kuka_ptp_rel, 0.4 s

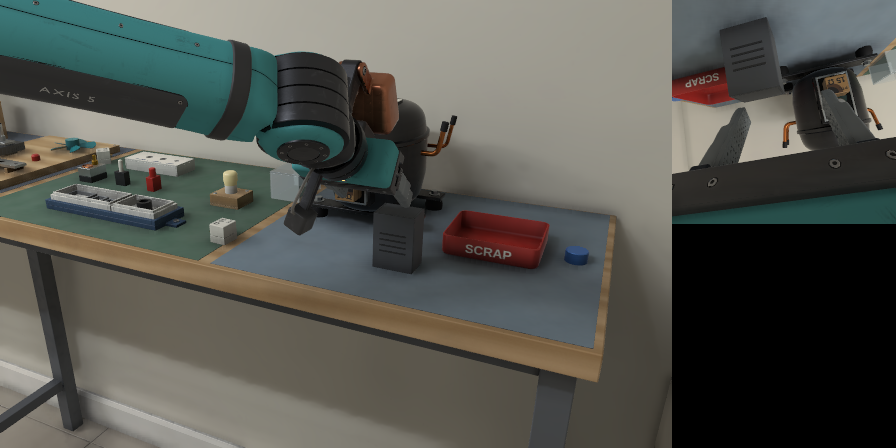R joints 24 -10 116 53 42 -72, 674 -149 106, 76 23 -60, -29 96 0, 75. Camera 119 -593 345, 69 63 -37, 67 -74 0

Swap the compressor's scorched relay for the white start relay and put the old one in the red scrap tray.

PTP_REL {A1 -6.21, A2 -1.48, A3 2.56, A4 2.05, A5 -6.34, A6 1.40}
